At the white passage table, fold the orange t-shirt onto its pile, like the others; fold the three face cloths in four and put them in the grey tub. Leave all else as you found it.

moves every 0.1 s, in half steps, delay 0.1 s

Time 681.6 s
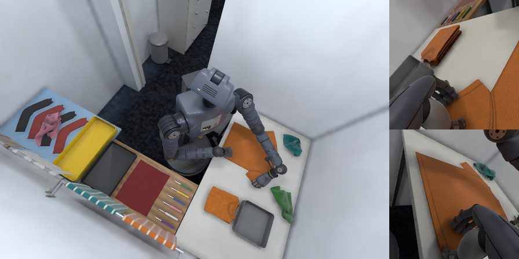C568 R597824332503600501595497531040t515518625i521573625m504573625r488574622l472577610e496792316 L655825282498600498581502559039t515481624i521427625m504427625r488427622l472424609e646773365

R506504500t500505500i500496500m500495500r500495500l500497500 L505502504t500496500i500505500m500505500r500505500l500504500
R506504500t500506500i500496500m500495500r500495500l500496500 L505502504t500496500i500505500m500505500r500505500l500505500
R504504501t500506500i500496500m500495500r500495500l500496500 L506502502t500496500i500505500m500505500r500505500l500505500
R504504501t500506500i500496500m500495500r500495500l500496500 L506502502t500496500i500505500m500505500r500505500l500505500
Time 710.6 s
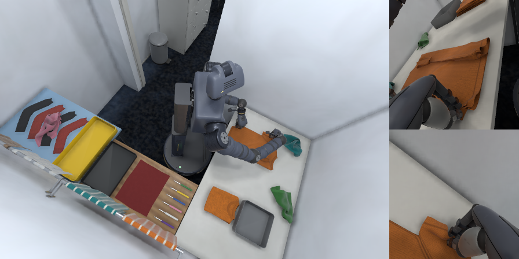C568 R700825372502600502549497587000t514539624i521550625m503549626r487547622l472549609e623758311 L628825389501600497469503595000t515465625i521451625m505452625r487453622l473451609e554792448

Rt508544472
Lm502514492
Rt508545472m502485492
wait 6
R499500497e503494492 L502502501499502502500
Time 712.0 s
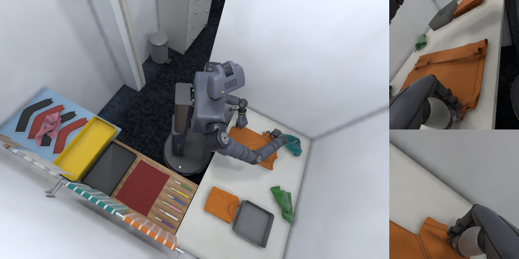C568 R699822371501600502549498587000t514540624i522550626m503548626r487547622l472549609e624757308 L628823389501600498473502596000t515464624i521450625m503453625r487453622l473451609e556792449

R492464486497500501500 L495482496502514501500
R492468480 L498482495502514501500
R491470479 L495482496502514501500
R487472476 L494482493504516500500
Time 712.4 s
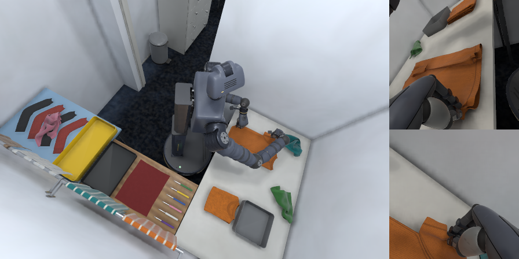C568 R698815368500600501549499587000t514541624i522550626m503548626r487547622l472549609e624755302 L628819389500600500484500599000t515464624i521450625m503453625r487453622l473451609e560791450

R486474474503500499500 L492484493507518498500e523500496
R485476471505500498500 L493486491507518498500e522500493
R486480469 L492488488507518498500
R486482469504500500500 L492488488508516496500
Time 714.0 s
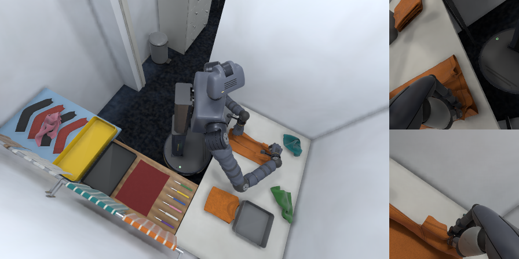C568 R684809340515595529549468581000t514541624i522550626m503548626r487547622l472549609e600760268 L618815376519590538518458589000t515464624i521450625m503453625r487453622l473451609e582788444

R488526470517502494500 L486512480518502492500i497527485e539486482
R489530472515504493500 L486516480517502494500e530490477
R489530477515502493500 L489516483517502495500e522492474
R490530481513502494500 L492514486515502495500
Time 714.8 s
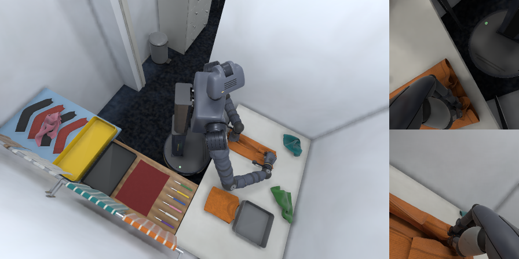C568 R681820332524585547548448570000t514541624i522550626m503548626r487547622l472549609e587771270 L614819370529577557516438577000t515464624i521450625m503453625r487453622l473451609e592784435

L500502500
hold
hold
R499498497t507543473 L498498499t507455474i497526486
Rt505531483i497483491m502494495r499505500l499505501 L497498497t504466483i498516492m501505496r500495501l498495501
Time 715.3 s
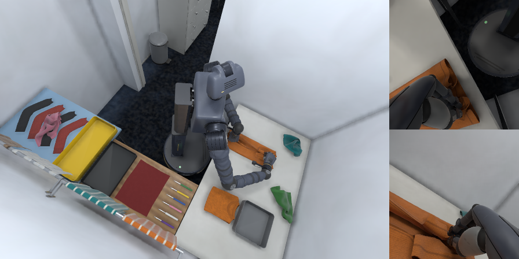C568 R680820331524585547548447570000t514541624i522550626m503548626r487547622l472549609e587772271 L614820370529577557516437576000t515464624i521450625m503453625r487453622l473451609e592785434

R500500496t502505497i499503499m501509499r500511500l499513501 Lt501491496i500496499m500489500r500488501l498485501
R498500495t501485501i499517501m500516500r499520500l500520500 L499498497t500510500i500483501m500482501r499480500l499479500
R498500495t500481501i499519500m500519500r500515500 L499498497t500514501i499481500m501485500r500485500l501484499
R497498497t500481501i499516499m501514499r501510500l501508499 L497498497t500516501i499484499m501485500r501491499
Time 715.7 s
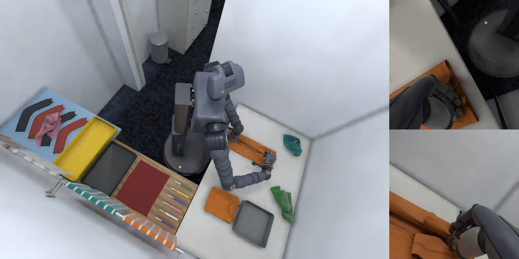C568 R680820330524585547548447570010t515536624i521560626m503560626r487563622l471565610e586772271 L613819369529577557516437576011t515466624i521440626m503439625r487437622l471433610e592785434

R497498497t500492500i499506499m501506499r501505500l501504500 Lt500507500i500494499m501493500r501495500l501497499
R499498497t500498500m500501500 L497498497t500501500i500499500
R499498497i500498500 Lr500498500
R497500497 L499500497
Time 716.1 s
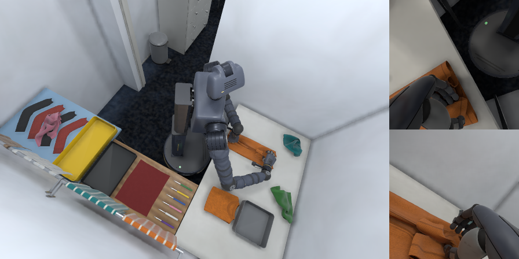C568 R680820330524585547548447570031t515524624i520570625m504570625r488570622l472571610e586772270 L613819368529577557516437576031t515476624i521430625m504430625r488430622l472428609e592785433

R499500497 L499500497
hold
Rt500499501
hold
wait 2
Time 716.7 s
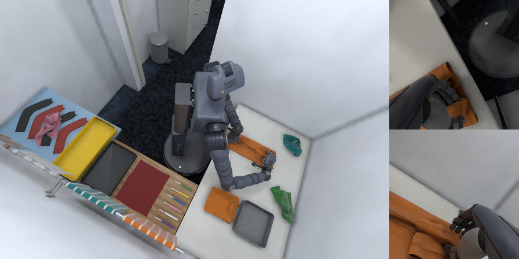C568 R680820329524585547548447570030t515524625i521569625m504570625r488570622l472571610e585772270 L613819368529577557516437576030t515476625i521430625m504430625r488430622l472428609e592785433

R498496499499502502500t500502500i500498500m500498500r500498500l500498500 L501496498496498500500t500499500r500503500l500503500e506496507
R497490497497502503500t500508499r500494500l500495500 L499490497490498503500t500493499i500503500m500502500r500506500l500505500e510494512
R496482494492502505500t501515496i500495499m500497499 L498484495483496505500t500498500i500502500r500502500l500501500e513492522
R496476494488504508500t501515496i500494499m500496499r500495500l500496499 L496480494478494507500t500493498i500504499m500502499r500504500l500503500e515488529
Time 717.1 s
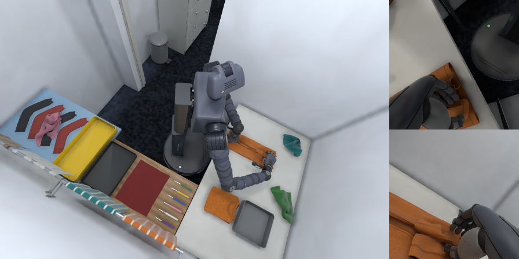C568 R679819328523586545549450571024t515529624i521567625m504568625r488566622l472568610e585771269 L612818367527580553516442580026t515472624i521432625m504431625r488434622l472432609e593784434

R494470493488506510500t500494501i500501501m500500501r500503500l500503499 L498474495473492509500t500502500i500501500m500501500r500498500l500498500e514488537
R494466493486508510500m500501501 L500470496471490510500e501496539
R495466496484510513500l500503500 L503468499471488510500
R496468499482512515500 L506470502471484509500i500499500
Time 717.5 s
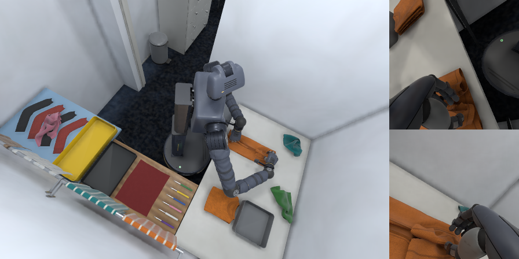C568 R678812327518592534557461573024t515528624i521567626m504567626r488567622l472570609e586763261 L612812365518591537513460591025t515473624i521433625m504433625r488433622l472430609e595782441

R497474501483512511500 L508478503478484507500
L506490502490492505500
R500496500499502504500
L501500498
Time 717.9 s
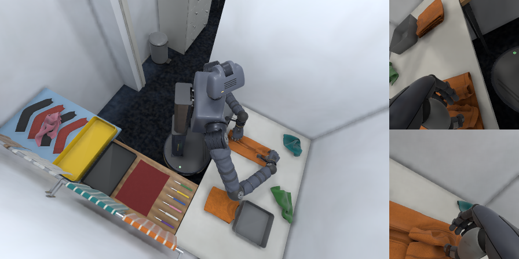C568 R677808327514596525563472572026t515526625i521567626m504567626r488568622l472570609e590755256 L613809365512596526507473596026t515473624i521433625m504433625r488432622l472430609e592783446

hold
hold
hold
Le484510490
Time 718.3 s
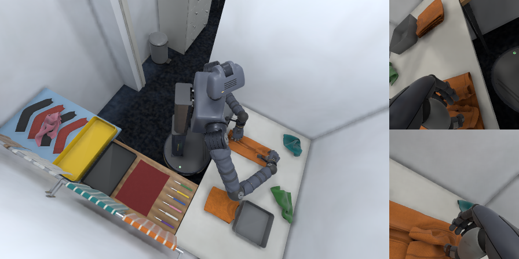C568 R677808326513596525564473572026t515526625i521567626m504567626r488568622l472570609e590755256 L613808365512596526507473596026t515473624i521433625m504433625r488432622l472430609e592783446

Le460524475
Le443532464
Le439530456
Le440526454
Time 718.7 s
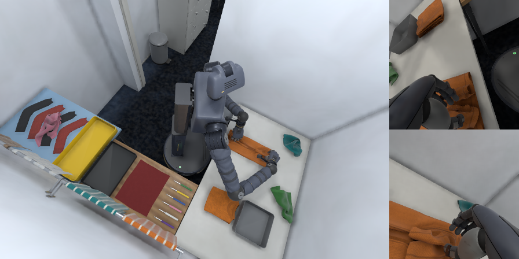C568 R677808326513596525564473572026t515526625i521567626m504567626r488568622l472570609e590755256 L613809365511596526507473596026t515473624i521433625m504433625r488432622l472430609e584787441

Le449520458
hold
hold
hold
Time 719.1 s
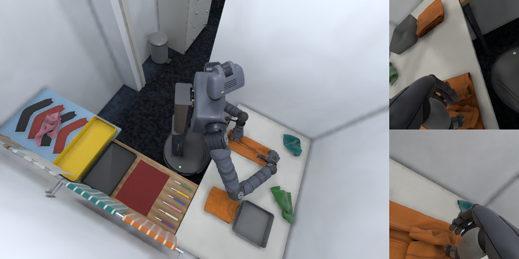C568 R677808326513596525564473572026t515526625i521567626m504567626r488568622l472570609e590755256 L613808365512596526507473596026t515473624i521433625m504433625r488432622l472430609e574791434

hold
R501500503 B500500499
L499500502 B500500498
R500500504 B500500495
R502500507500498500500 L500500504500498500500 B500500493
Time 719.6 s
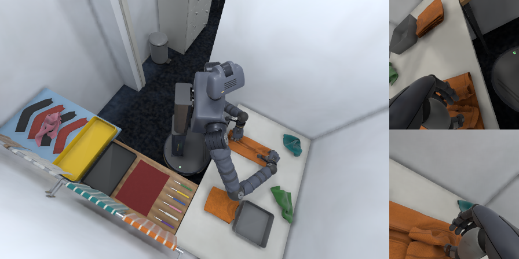C568 R677808326513596525564473572026t515526625i521567626m504567626r488568622l472570609e590755257 L613809365512596526507473596026t515473624i521433625m504433625r488432622l472430609e575791434

R503498510 L500500504 B500500491
R504498512500498500500 L500500506500498500500 B500500489
R505500517500496500500 L501498509500496500500 B500500487
R506500519500496500500 L500498511500496500500 B500500486
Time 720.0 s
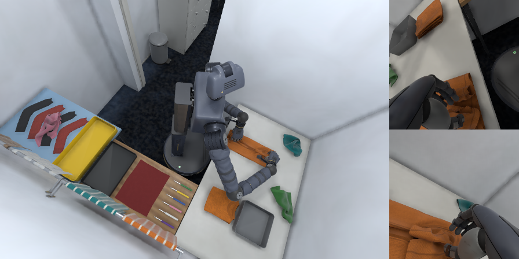C568 R677808325514596525565473571026t515526625i521567626m504567626r488568622l472570609e588755256 L613809364512596526508473596026t515473624i521433625m504433625r488432622l472430609e576791434

R509500522500496500500 L502500511500496500500 B500500485
R509500527500494500500 L503500514500494500500 B500500483
R510500529500494500500 L503500516500494500500 B500500481
R512500532500494500500 L502500518500494500500 B500500480
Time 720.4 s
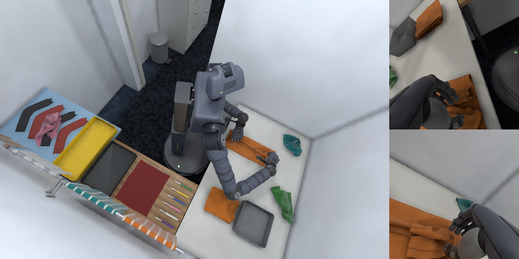C568 R676808323514596524566473570026t515526625i521567626m504567626r488568622l472570609e586757257 L613808363512596526509473596026t515473624i521433625m504433625r488432622l472430609e578792434

R511500534500492500500 L501500520500492500500 B500500480
R514498537500492500500 L503500520500492500500 B500500479
R515498540500492500500 L503500520500492500500e485502512 B500500478
R513502539500492500500 L502500522500492500500 B500500477
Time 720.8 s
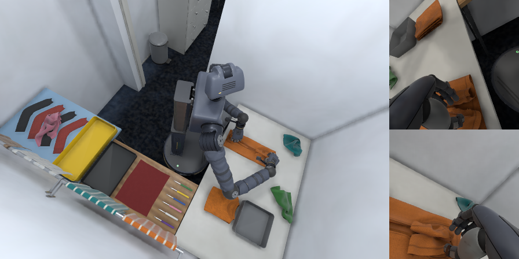C568 R676808322514596525566473570026t515526625i521567626m504567626r488568622l472570609e584759259 L612808362513596526510473596026t515473624i521433625m504433625r488432622l472430609e580792434

R514500542500492500500 L502500522500492500500 B500500476
R516498542500492500500 L504500523500490500500 B500500476
R516498544500492500500 L504500525500490500500 B500500477
R516500544498490499500 L504500525500492500500 B500500477
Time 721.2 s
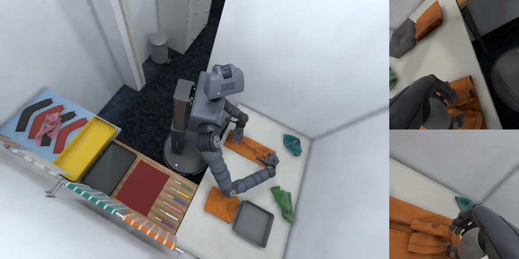C568 R675808321514596524567473569026t515526625i521567626m504567626r488568622l472570609e582760261 L612808362513596525510473596026t515473624i521433625m504433625r488432622l472430609e581792435

R518500545501490498500 L504500525500492500500 B500500477
R516500544501492498500 L502500522500490500500 B500500477
R516498544500492500500 L502500522500490500500 B500500478
R516498542500490500500 L504500525500492500500 B500500479
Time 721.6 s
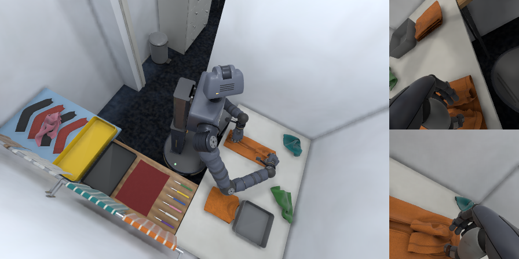C568 R675808321515596524567472569026t515526625i521567626m504567626r488568622l472570609e580762264 L612809362513596525510473596026t515473624i521433625m504433625r488432622l472430609e584792436

R516500542500492500500e530496524 L504500523500492500500 B500500480
R514500542500492500500 L502500522500492500500 B500500481
R514500537500492500500 L503500520502492501500 B500500482
R513500535500492500500 L504500518502492501500 B500500483
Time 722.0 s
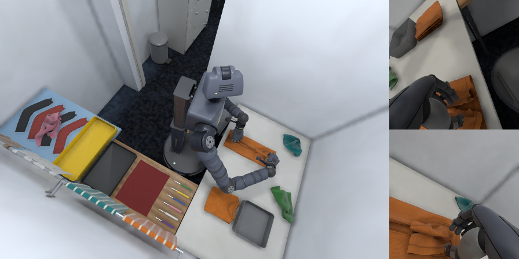C568 R676808321514596524566473570026t515526625i521567626m504567626r488568622l472570609e580761267 L612808362512596525510474596026t515473624i521433625m504433625r488432622l472430609e586791438

R513500535500494500500 L502500518500494500500 B500500485
R512500532500494500500 L502500518500494500500 B500500487
R510500529500494500500 L502500518500494500500 B500500489
R510500525500494500500 L503500514500494500500 B500500491
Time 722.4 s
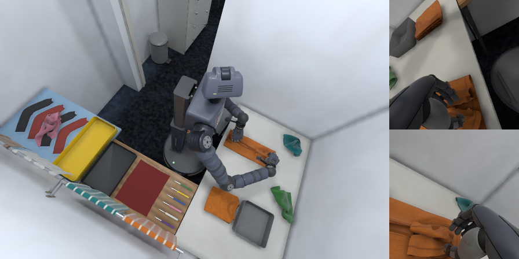C568 R676808322514596525566473570026t515526625i521567626m504567626r488568622l472570609e580761270 L612809363512596526510473596026t515473624i521433625m504433625r488432622l472430609e587791439

R507500522 L502500511500496500500 B500500492
R506500517500496500500 L500500511500496500500 B500500494
R505498515 L499500508 B500500496
R504498512500498500500 L502500507501498498500
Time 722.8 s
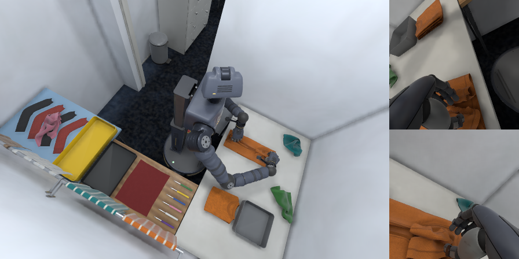C568 R676808324513596525565473571026t515526625i521567626m504567626r488568622l472570609e581761272 L613809364512596526509473596026t515473624i521433625m504433625r488432622l472430609e588790440

R503500510
R504500508500498500500 L501500503500498500500
R502500505 L499500502
hold
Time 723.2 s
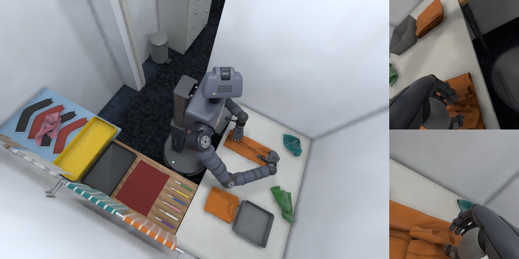C568 R677808326513596525564473572026t515526625i521567626m504567626r488568622l472570609e582761274 L613809365512596526507473596026t515473624i521433625m504433625r488432622l472430609e587790441

hold
R500498496497502501500t500499500i500501500m500501500r500501500l500501500 L511498498497498501500t500501500i500499500m500499500r500499500l500499500
R499496491497506503500 L527494497496496500500
R501492485494508504500 L544492495493494502500
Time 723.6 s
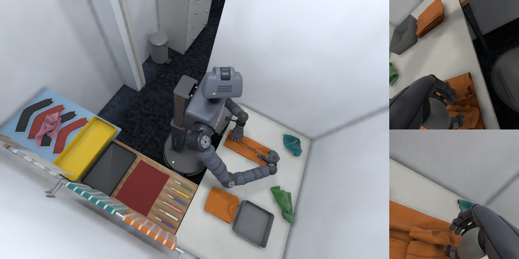C568 R677808326513596524565474572026t515526625i521567626m504567626r488568622l472570609e582761274 L614808365511596525506474596026t515474624i521432625m504432625r488432622l472430609e588790441

R500492483492510505500 L558490494490490503500
R501492479491512507500 L571488492488488504500
R502492477491514507500 L579488489486486503500
R503492475488516508500 L581490487486486503500e527498478
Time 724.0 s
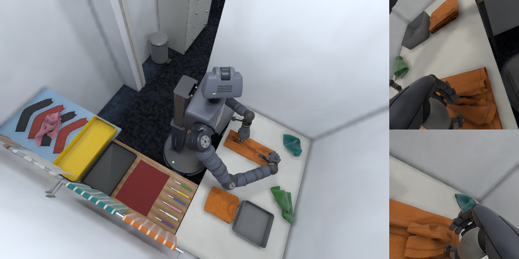C568 R677806322510598518571480568028t515525625i521568626m504568626r488569622l472570609e582758271 L626806363508598519500481598028t515474624i521432625m504432625r488431622l472429609e593789440

R504494478488516508500 L582492486486486503500
R506496479488516508500 L581494483486486503500
R507498481488516510500 L582496481486486503500
R510496484488516508500 L580496479486486503500
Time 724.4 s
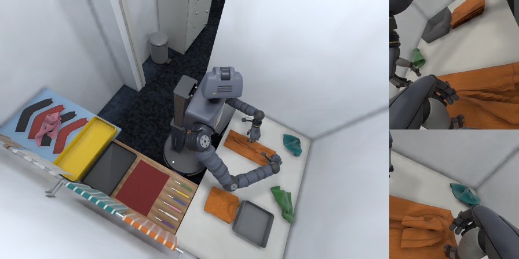C568 R678805316505600508580491560028t515525625i521568626m504568626r488569622l472570609e583755269 L644805359503600509490491599028t515474624i521432625m504432625r488431622l472429609e600789435

R511500487488516508500 L579498476486486503500
R512500490492512504500 L577500471491490501500e534492459
R512502490497510501500 L576502468496494500500
R510506489500510500500 L576504468498496499500
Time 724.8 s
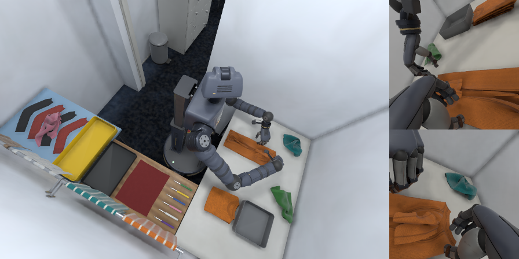C568 R680805313501600500586499551028t515525625i521568626m504568626r488569622l472570609e586752270 L662804354500600500481500598028t515474624i521432625m504432625r488431622l472429609e608787427

R512508490501510498500 L576508468499496497500
R514510490501510498500 L574510468499494497500
R514512490501510498500 L574512468498494499500e546470468
R514514490501510498500 L573516465498496499500e552464474
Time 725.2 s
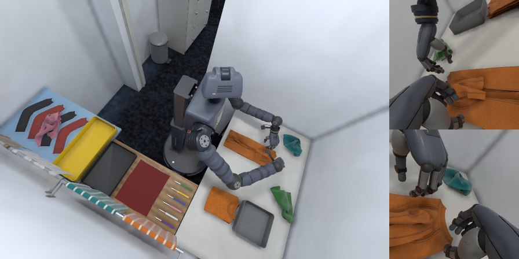C568 R683807310501600501590499544028t515525625i521568626m504568626r488569622l472570609e587753271 L679806347500600499477501597028t515474624i521432625m504432625r488431622l472429609e618782418

R514516490501510498500 L572518467499496497500e549462471
R514514490501508498500 L564516470497496497500e546462474
R511512493501506498500 L555514473496496499500e539464476
R508510495500506500500 L543512482
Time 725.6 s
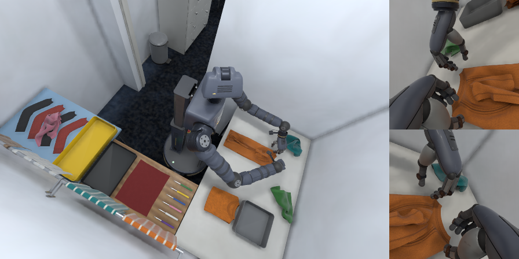C568 R687810308502600501593498537028t515525625i521568626m504568626r488569622l472570609e588753273 L694810339500600498474502597028t515474624i521432625m504432625r488431622l472429609e629773412

R508508496 L528508487
R504502500499502497500 L514504492
R500500500
R498500499500500500500 L498500499501498498500
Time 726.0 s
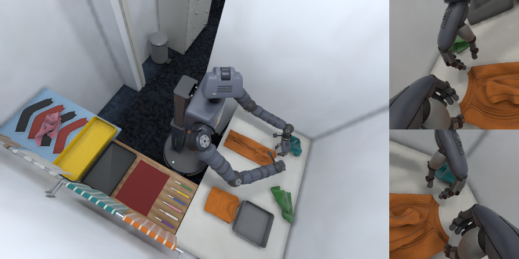C568 R688812308503600501594497534028t515525625i521568626m504568626r488569622l472570609e589754275 L701812336500600497473503596028t515474624i521432625m504432625r488431622l472429609e634768408

hold
hold
R500504500 L500504500
R500508500 L500508500
